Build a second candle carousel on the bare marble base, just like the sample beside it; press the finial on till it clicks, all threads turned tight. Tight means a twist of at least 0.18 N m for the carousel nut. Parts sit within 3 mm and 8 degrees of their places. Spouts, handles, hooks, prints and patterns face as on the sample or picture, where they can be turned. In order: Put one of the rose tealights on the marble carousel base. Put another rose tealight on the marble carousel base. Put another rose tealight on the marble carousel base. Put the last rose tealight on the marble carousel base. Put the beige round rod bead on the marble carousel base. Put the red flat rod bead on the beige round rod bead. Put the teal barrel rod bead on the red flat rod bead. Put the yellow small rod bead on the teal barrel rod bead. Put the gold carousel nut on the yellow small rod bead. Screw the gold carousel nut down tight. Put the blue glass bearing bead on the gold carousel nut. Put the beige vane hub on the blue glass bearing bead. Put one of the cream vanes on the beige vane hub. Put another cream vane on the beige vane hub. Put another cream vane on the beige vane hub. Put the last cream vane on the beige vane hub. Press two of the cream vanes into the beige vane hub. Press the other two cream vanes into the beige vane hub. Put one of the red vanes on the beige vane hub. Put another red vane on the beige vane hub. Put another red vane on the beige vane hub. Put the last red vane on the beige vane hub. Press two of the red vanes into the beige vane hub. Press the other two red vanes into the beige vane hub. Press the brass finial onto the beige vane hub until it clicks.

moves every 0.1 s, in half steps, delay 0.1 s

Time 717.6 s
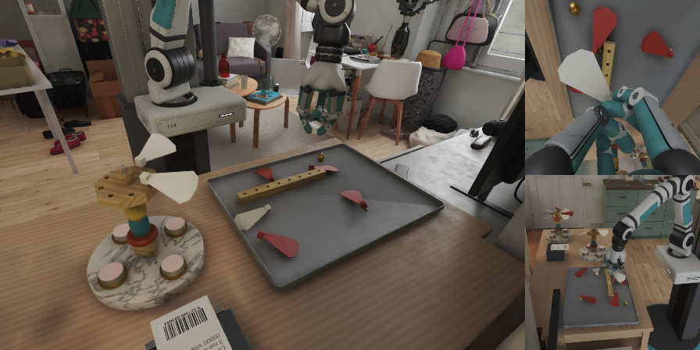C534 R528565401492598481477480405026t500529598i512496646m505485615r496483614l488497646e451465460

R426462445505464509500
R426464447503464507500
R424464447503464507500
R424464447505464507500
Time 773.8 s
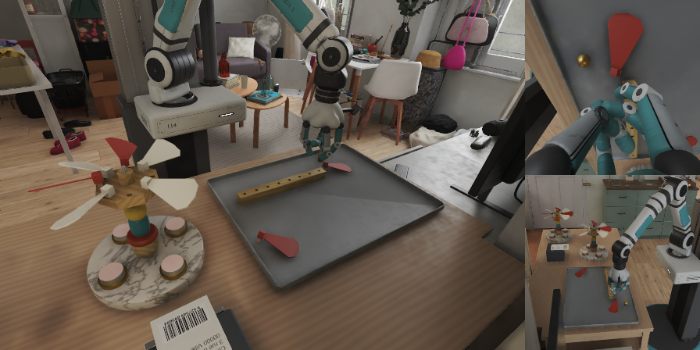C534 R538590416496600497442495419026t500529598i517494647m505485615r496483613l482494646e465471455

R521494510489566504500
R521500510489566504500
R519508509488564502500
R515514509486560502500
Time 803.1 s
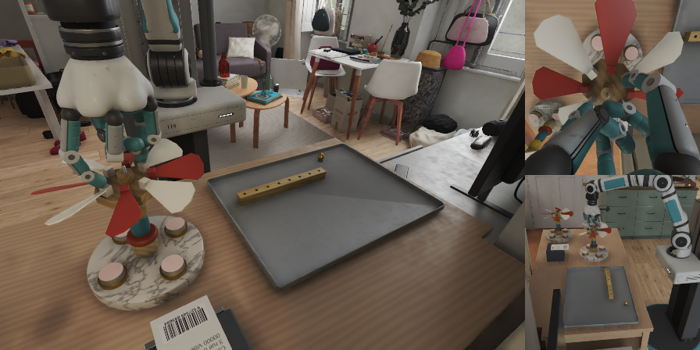C534 R452552335500600500590500456026t500529598i536485649m505485615r496483613l462487650e435471434

R496486499498536500500i501503498l501501498
R494492497500566500500i499503498l501501498
R493496495500590500500i498502498
R491500494500602500500
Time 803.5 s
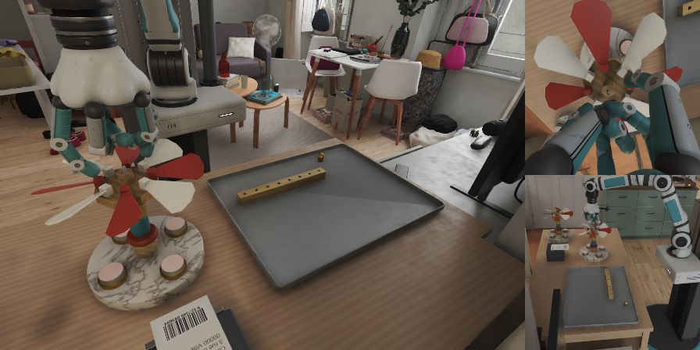C534 R451550334500600500567500426026t500529598i538487648m505485615r496483613l463488648e435471433

R490498498500604500500l500500499
R488498500500604500500
R488498502498600500500
R491498503498584500500
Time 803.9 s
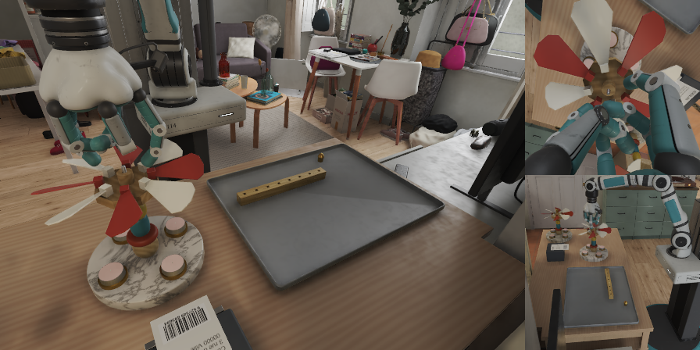C534 R449550333500600500494500400026t500529598i536488647m505485615r496483613l463488647e434471433

R495498503500562500500
R498500502500534500500
R498500502
hold
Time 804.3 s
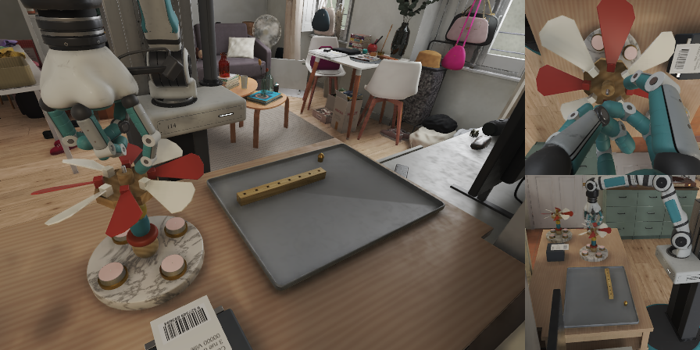C534 R448550333500600500457500410025t500529598i536488647m505485615r496483613l463488646e434471433

R498498502500500500500
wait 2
R500502502498498498500
R500508502499494496500
R498512502
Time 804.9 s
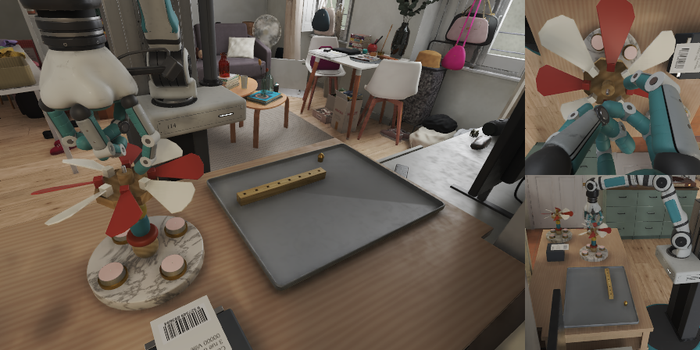C534 R448551333500600500457500410026t500529598i536488647m505485615r496483613l463488646e434471433

R498516502
R500518502
R500522502
R498526502497500495500i502500500l499500501
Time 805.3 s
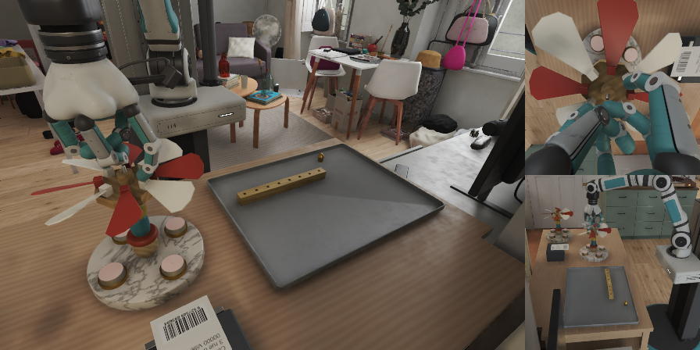C534 R448554333501600500459500409025t500529598i536488646m505485615r496483613l464488646e434471433

R498532502497500493500i503499501
R500534500502500500500i505499502l497500504
R502530498506500511500i506499504l498500505
R502514498505500507500l499499505
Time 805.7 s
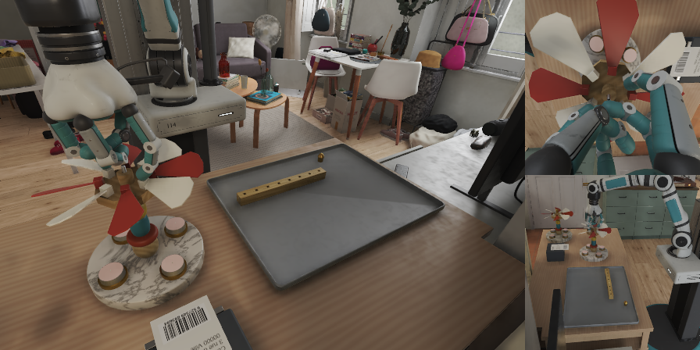C534 R448554334502600499459500409026t500529598i537488645m505485615r496483613l466489644e434471432

R500498498498500498500i503499505l497498505
R498488500497500495500i504498504m483498480l494497504
R498484502l492497502
R497482504498508500500i500500499l495498499
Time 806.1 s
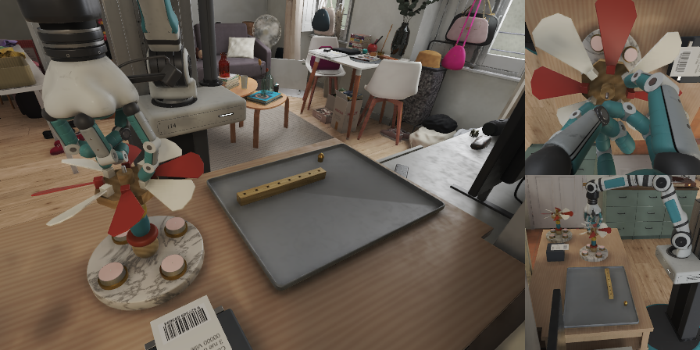C534 R448553333502600500459500409026t500529598i539487649m505485615r496483613l463488649e434471433

R497484504500518500500i497501498l501500497
R495492503500532500500i497501497l504502497
R493498503500544500500
R495498505500552500500
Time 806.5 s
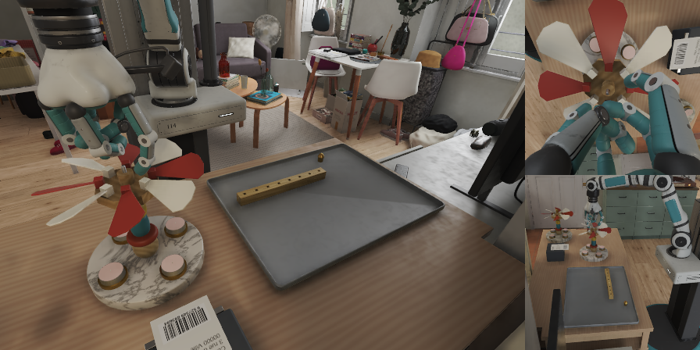C534 R448550333502600499447500415026t500529598i537488648m505485615r496483613l461487647e433470433

R495498507500554500500
R495498507498554500500
R495498505498552500500
R497498506500542500500
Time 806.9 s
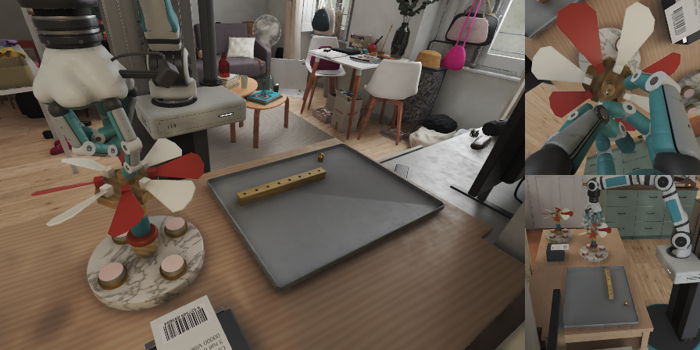C534 R447550334501600498418500443026t500529598i537488647m505485615r496483613l463488647e433470435

R497500504500530500500
R499498504500516500500
hold
hold
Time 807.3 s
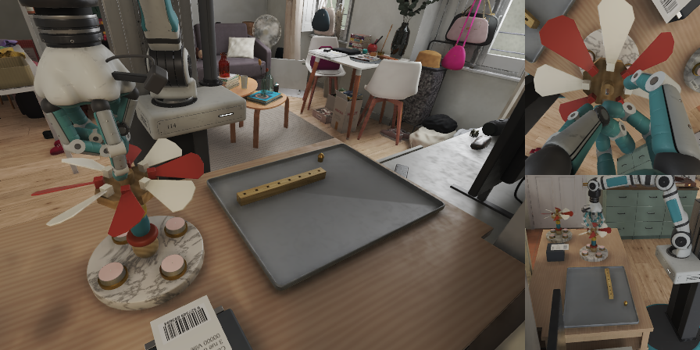C534 R446550335501600498406500465026t500529598i537488647m505485615r496483613l463488647e433469436

R498500502
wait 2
R500504500502498500500
R500510500504496501500
R498514502
